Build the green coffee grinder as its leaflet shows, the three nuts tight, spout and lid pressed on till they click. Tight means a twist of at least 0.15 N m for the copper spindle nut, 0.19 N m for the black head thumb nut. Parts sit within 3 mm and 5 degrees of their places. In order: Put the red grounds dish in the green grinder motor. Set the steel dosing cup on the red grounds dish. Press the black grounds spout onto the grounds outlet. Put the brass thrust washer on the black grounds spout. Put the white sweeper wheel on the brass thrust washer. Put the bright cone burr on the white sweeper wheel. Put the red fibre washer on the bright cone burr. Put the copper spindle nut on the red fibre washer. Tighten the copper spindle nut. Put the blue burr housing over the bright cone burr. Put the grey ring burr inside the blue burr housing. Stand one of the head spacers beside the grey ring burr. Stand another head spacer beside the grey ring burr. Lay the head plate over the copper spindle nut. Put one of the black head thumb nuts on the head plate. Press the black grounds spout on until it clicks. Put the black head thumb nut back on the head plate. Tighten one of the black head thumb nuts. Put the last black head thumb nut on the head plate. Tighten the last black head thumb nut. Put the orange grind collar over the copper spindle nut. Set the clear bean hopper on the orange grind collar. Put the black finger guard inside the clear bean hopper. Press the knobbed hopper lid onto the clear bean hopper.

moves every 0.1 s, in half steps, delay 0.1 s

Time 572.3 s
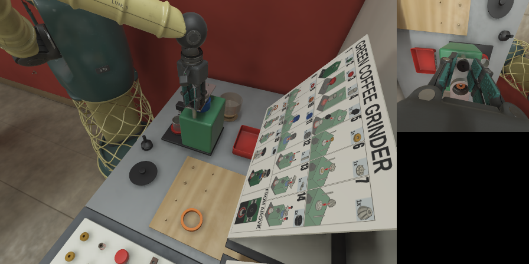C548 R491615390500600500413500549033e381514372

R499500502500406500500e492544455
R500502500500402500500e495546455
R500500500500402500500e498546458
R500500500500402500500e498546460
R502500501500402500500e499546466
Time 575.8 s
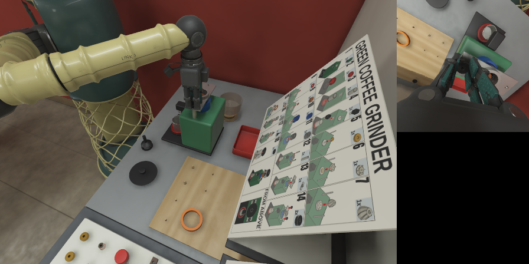C548 R491618390500600500519500598022e382568341

R500500500500570500500e499482504
R500500500500596500500e499482504
R500500500500604500500
R500500500500604500500e497470507
R500500500500604500500e498478506
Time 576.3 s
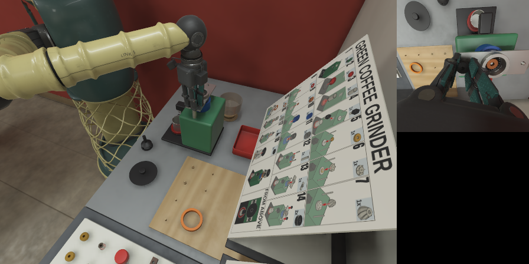C548 R491618390500600500580500559022e381562342

R501500498500606500500
R500500500500606500500e498472509
R500500500500604500500
R498500499500604500500e497468510
R498500499500604500500
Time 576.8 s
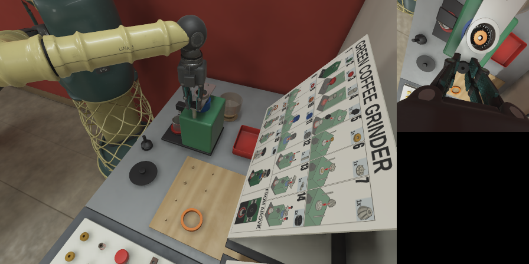C548 R491618390500600500594500465022e380554345

R500500500500604500500e497466513
R500500500500604500500e499468514
R500498500500604500500
R500498500502606501500e498460519
R500498500502606501500e499464517
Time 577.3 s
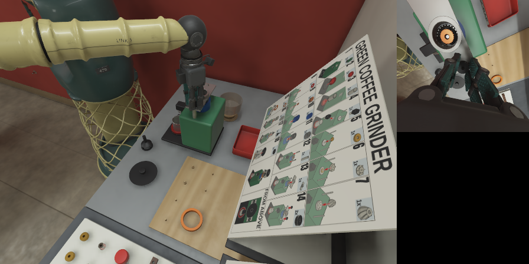C548 R491618390500600500522500402022e379544349

R500498500502604501500e499462520
R500498500500604500500e500458523
R500498500500604500500
R500498500500604500500e500456528
R500498500500606500500
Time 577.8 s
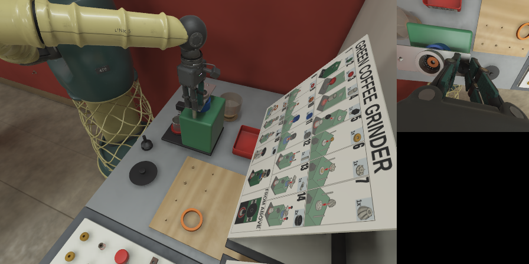C548 R491618390500600500430500428022e379533356

R500498500500606500500e501454534
R500498500500604500500
R500498500500604500500e503454538
R500498500500604500500
R500498500500604500500e505452548
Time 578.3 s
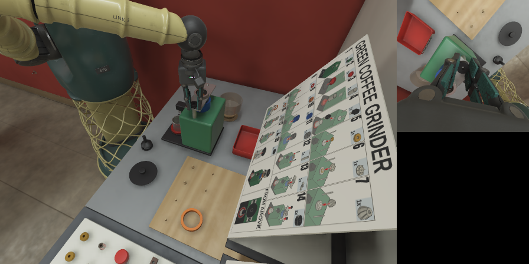C548 R491618390500600500402500520022e381520366

R500498500500576500500
R500498500500534500500
hold
hold
hold
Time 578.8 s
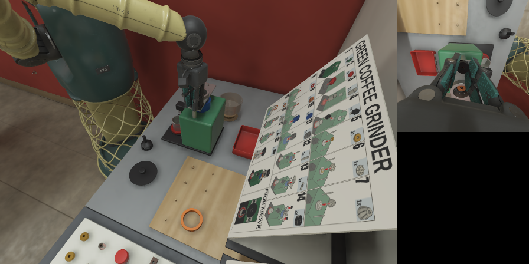C548 R491618390500600500420500560022e381515371

hold
R500496500
hold
hold
R500496500500500500514
R500496500500500500512
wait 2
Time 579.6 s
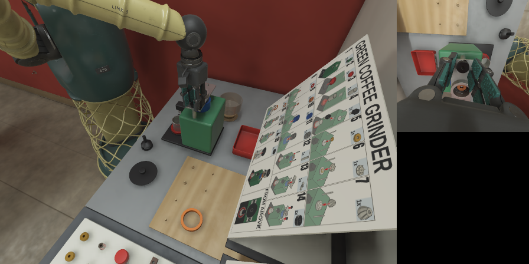C548 R491618390500600500420500560034e381515371

R502498501500498500500
R499486502500484500500
R499478502500464500500e491510483
R500484500500438500500e492526468
R500496500499416502500e496540461
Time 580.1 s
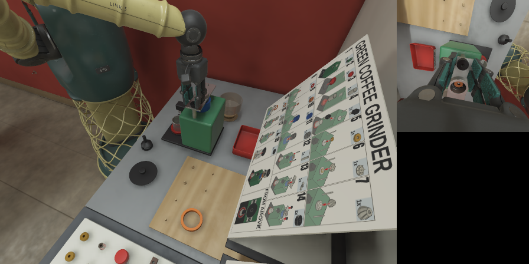C548 R491614390500600500407500536034e380517368

R500502500499408502500
R500502500500406500500e496544461
R499500502500406500500e496546461
R500502500500406500500
R500502500500406500500e498542470
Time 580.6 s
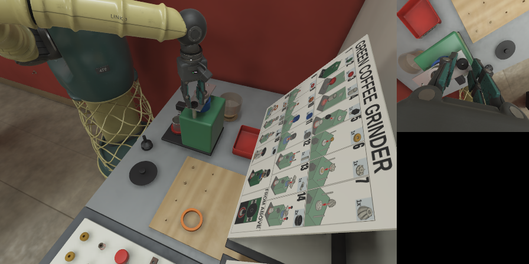C548 R491615390500600500413500450034e379529358

R500500503500406500500e500544472
R500500500500406500500e501542473
R501500498500406500500e502540476
R500500500500406500500e502538478
R499502502499406502500e502538481
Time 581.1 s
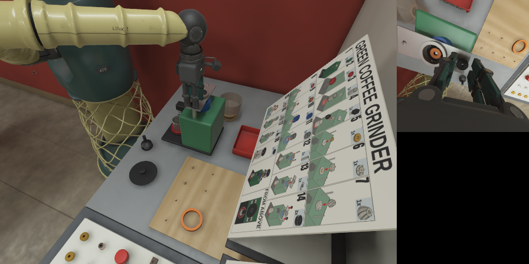C548 R491615390500600500485500401034e379540350

R500500503500406500500
R502500501500408500500e503534484
R500500500498408499500e503536484
R500504500500412500500
R500514500500432500500e504532488
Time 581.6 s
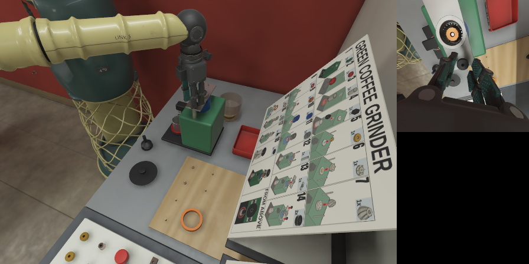C548 R491615390500600500566500425034e379550346

R502520501500458500500
R500518500500480500500
hold
hold
R499498502500500500466
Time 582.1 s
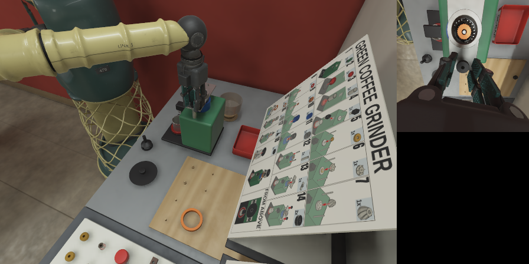C548 R491618390500600500580500439034e380553345

hold
hold
hold
R500500500500510500500
R500500500500548500500e502486507
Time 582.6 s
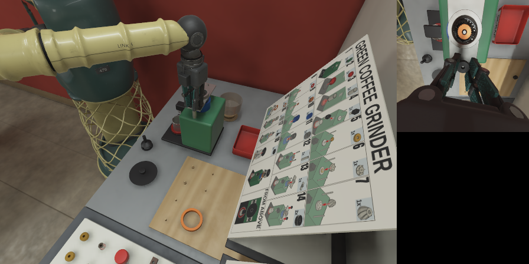C548 R491618390500600500578500437022e380553345

R500500500500584500500e498472512
R500500500500600500500e499466514
R500500500500604500500e499462517
R500500500500602500500e501462518
R500500500500602500500e499462520
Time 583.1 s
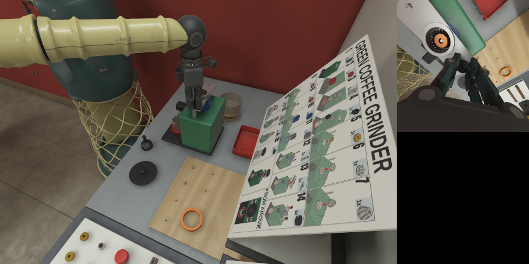C548 R491618390500600500499500400022e379544349

R500500500500604500500e501462521
R500500500500604500500
R500500500502604501500e502456527
R500500500502598501500e503462525
R500500500500496500500e500500500
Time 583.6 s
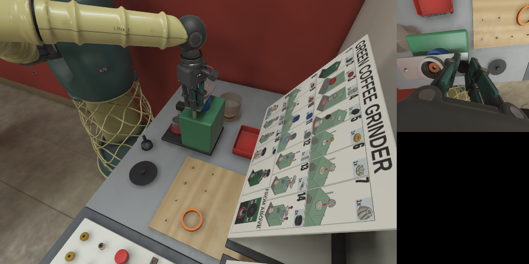C548 R491618390500600500418500442022e379533355

Re499516489
hold
hold
hold
R500500500500496500515
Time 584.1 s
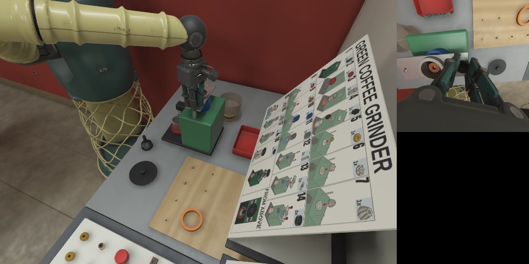C548 R491618390500600500430500429022e379535354

R500500500500496500507
hold
hold
hold
hold
R500486500
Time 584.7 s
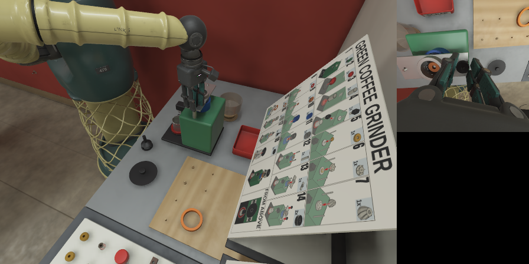C548 R491618390500600500431500428029e379535354

R501472498
R510468485498498496500
R521476468495494491500e493500497
R535486446493492487500e493510489
R545496428491490483500e494516488
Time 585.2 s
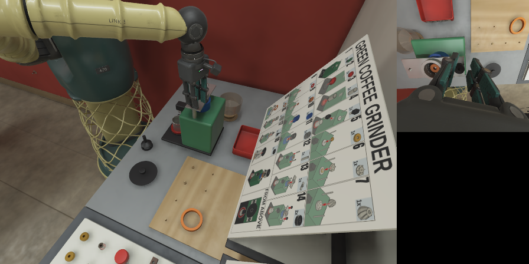C548 R496612383506600497433502425029e378534354

R548514421488488480500e495522483
R549530419486486479512e496532479
R551542418488486477500e498536478
R549548419488486477500e498540478
R547550425486488479500e502544478
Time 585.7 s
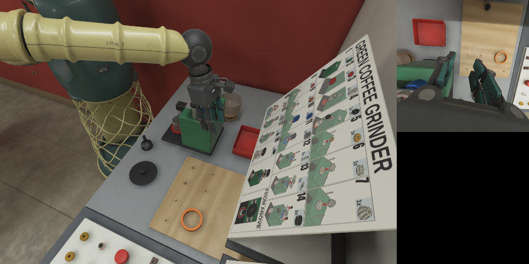C548 R509620361526596489444505417041e377543349

R549556429486488479500e505550478
R551564433488486477500e506552479
R548566436488486477500e503554480
R546568439488488477500e509558482
R548570441488488477500e513560484
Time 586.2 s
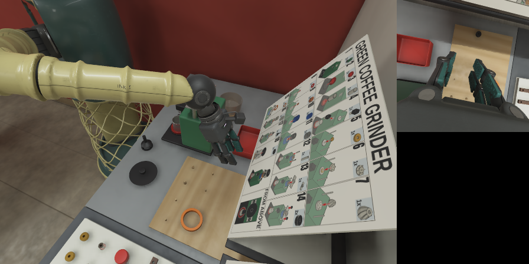C548 R522637343545588483456505411041e380558343

R549572442486488479500e516564487
R548572444488488480500e516566490
R548570444489488478500e517570491
R549568442489488478500e518574494
R549564445489488481500e523570500
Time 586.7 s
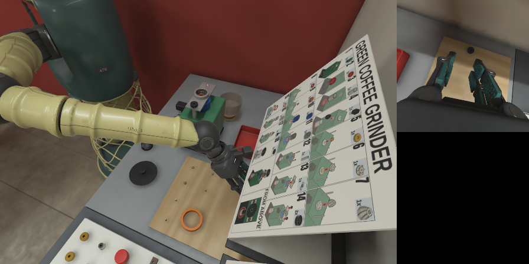C548 R536656326562576481467503406041e385576341

R549556452490490484500e529570505
R547542461493494487500e528562510
R542534470495496491500e530554514
R532522482
R522516492
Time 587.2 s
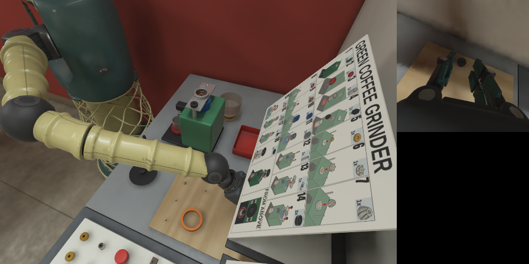C548 R547667316570569481473500404041e393592344

R511506499
R503504500498500499500
R500500500
hold
hold
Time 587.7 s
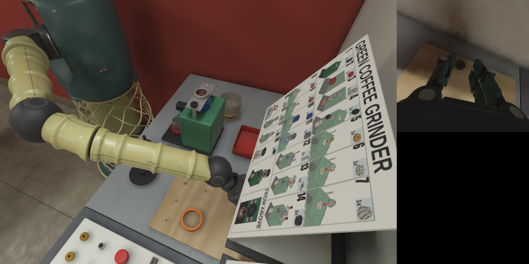C548 R549668316570568480473500404041e394593344

hold
hold
R502502501
hold
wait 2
R511508499
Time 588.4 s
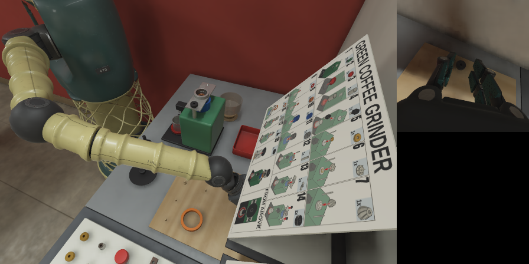C548 R549668316570568480473500404041e394593345

R524516496
R529522495
R525518494
R519516495
R515512497
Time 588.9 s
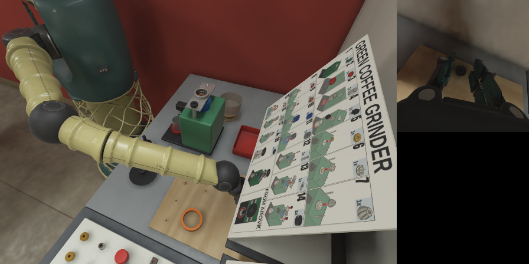C548 R555673315570568480473500404041e401600349

R508510499
hold
R500498500
R500498500500500500474
hold
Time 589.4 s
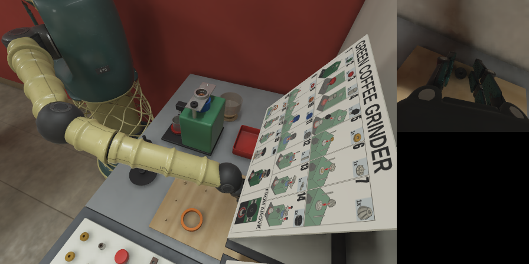C548 R556674314570568480473500404040e403602350

hold
hold
hold
hold
R500484500
R500470500
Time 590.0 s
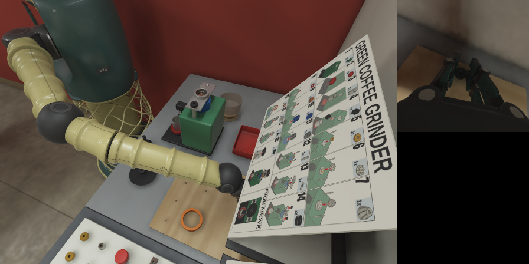C548 R556673314570568480473500404025e402601350

R495468503500496500500
R488476508501492498500e478496482
R477484515500482500500e463510473
R466492524500472500500
R458494530501468498500
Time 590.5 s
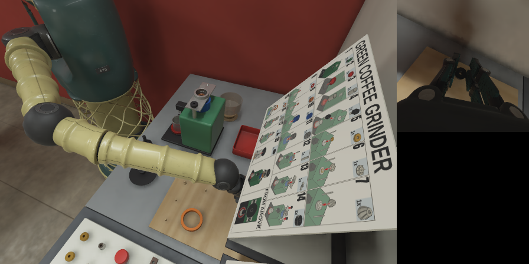C548 R552668318572568489485500401025e395600345

R451494535501464498500
R446494539500464500500
R442494541500464500500e434538467
R441496542502462501500
R441500542503462500500
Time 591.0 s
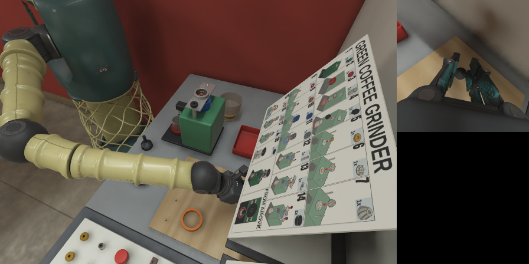C548 R537666328572568512518499402025e377607336

R442500541503462500500
R443500539500464500500
R444500537502464501500e462532490
R448500536502462501500e471534495
R453500529502464501500e481530498
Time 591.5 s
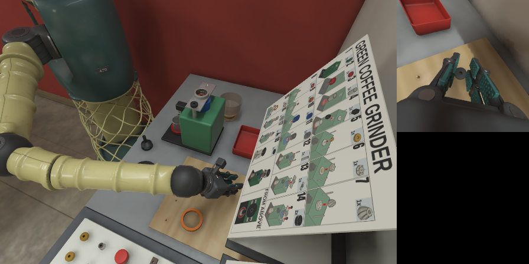C548 R522666338564568535549499413025e366615332

R463500527500466500500
R474504520500472500500
R482508513502476501500
R488514508502484501500
R493518505500490500500
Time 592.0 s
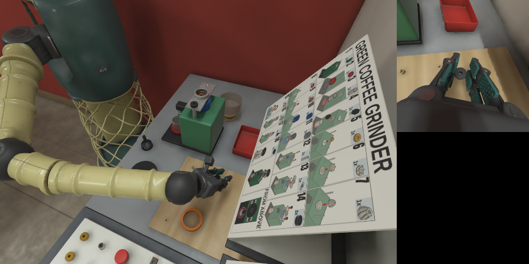C548 R515667343554568550568500427025e365619332

R497514503
hold
hold
hold
R500502500
R500506500
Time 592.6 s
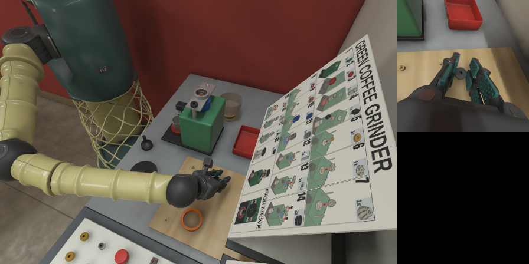C548 R514669343553568551570499428025e365621333

R500510503
R500512503
R500510500
R501510498
R500508500
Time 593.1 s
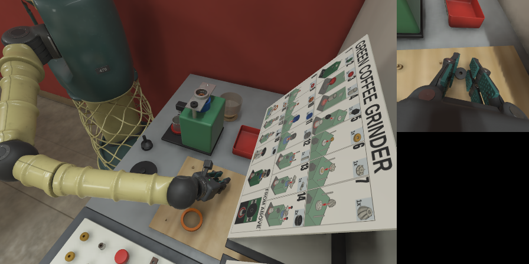C548 R514672343553568551570500428025e366622333

R500506500
R500504500
R502506501
R502506501
R500504500e499508502
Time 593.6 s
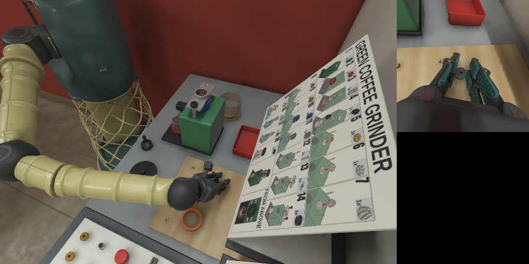C548 R514674343553568551570500428025e366623333

R499504502e499510502
R499506502
R500500500
hold
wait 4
R500500503500500500515
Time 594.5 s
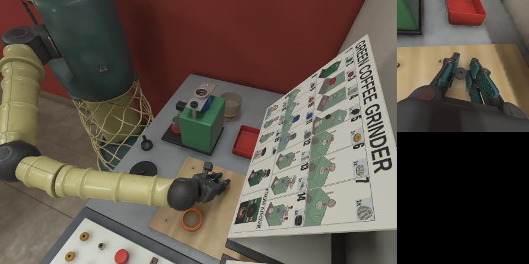C548 R514674343553568551570500428025e366624334

hold
R500500500
hold
hold
hold
R502492501497500503500
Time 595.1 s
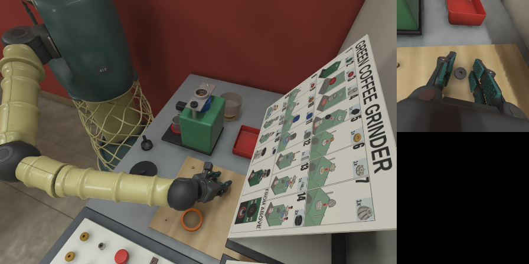C548 R514674343553568551570500428040e366624334

R505486504494500508500
R505484507486500514500
R503488505479500519500
R503484500476500524500
R500480497476500527497e541428510
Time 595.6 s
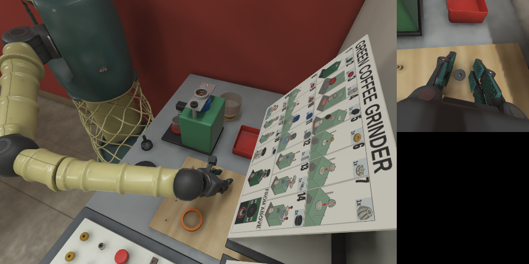C548 R515672344544579542570500428040e372610334

R500480497473500527500e547432515
R498486496473500527500
R498488499474500526500
R496492502474500526500
R497498500473500527500
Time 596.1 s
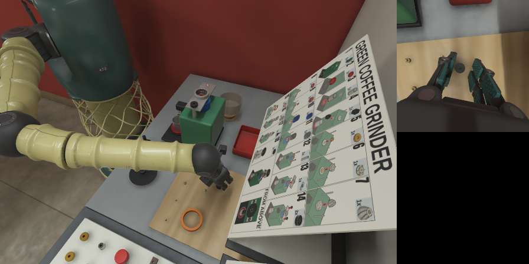C548 R515668343523595521570500428037e384593339

R499504502476500527500e555464534
R500510503480500522500
R500514503483500517500
R500510500487500513500
R500508503491500508500
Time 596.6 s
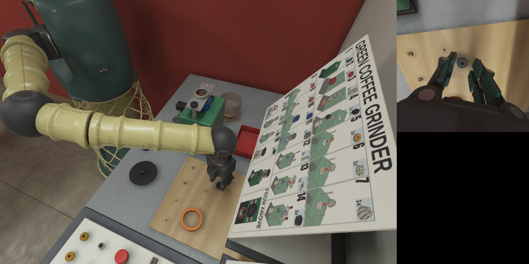C548 R514670343503600503570500428037e396587346

hold
R500500500
hold
hold
R500512500
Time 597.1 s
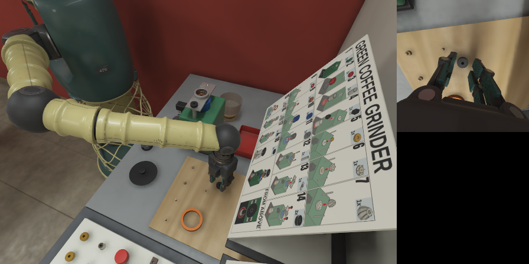C548 R514670343501600500570500428037e397586347

R497522500
R497526500e500520497
R500522500
R500520500
R500514500
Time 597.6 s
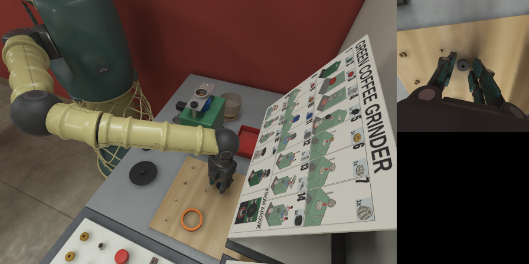C548 R514676343501600500570500428037e397590346

R500508500
hold
hold
R499498502500500500474
hold
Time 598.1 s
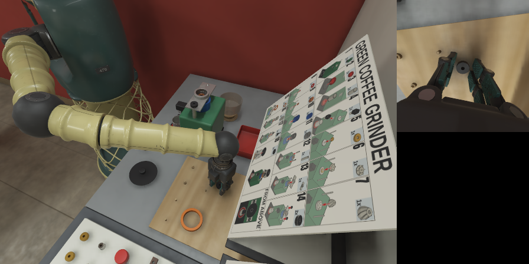C548 R514678343501600500570500428037e397590346

hold
hold
hold
hold
R502486501
R502470501
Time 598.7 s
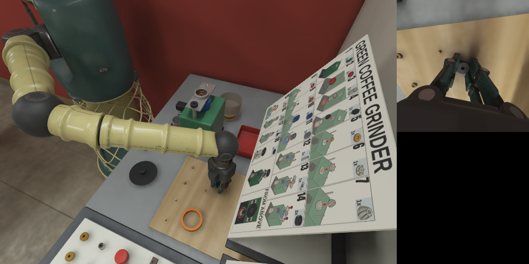C548 R514677343500600500570500428022e397590346

R501460506500498500500
R499458514499496502500e500482500
R501450531499492502500
R502438545500486500500
R503424557502484501500e499456507
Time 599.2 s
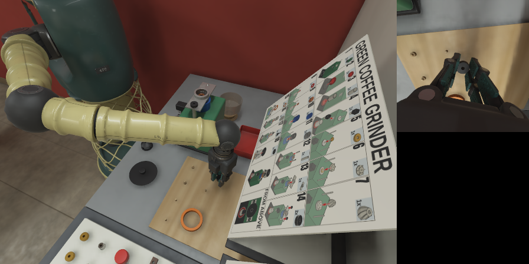C548 R514665348500600499573499432022e396581347

R502418561502484501500e501458508
R504416562502484501500e501454511
R502416561502486501500e504452514
R504414559502488501500e503452515
R502414558500492500500e503454515
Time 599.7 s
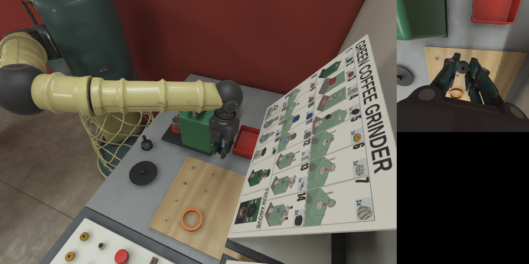C548 R515643364500600500582500443022e397569350

R502414558500494500500e506454518
R501416560502492501500e507454521
R502418565502492501500e510456523
R498428573500492500500e508460522
R491442582500492500500e507462521
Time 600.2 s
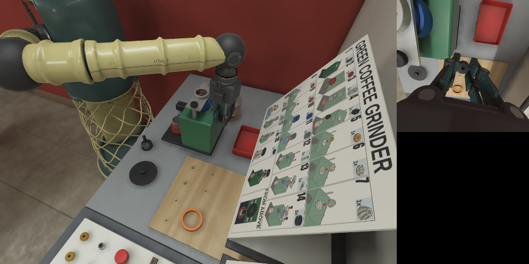C548 R515620381500600500586500449022e398556355

R484456590502494501500e505466519
R482470596502494501500e508472519
R480482599502492501500e509478517
R478490598500492500500e509482517
R479494591500494500500e512486517
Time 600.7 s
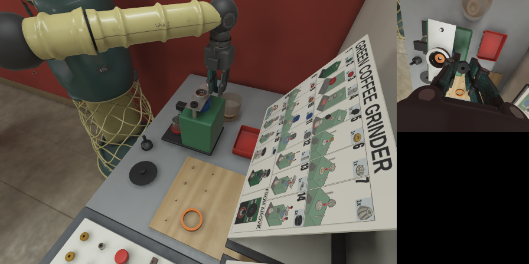C548 R511611407500600500589500455022e400548361

R481498575502492501500e513490516
R485502560502492501500e510492513
R491510537502494501500e508504506
R496516515
R500514503
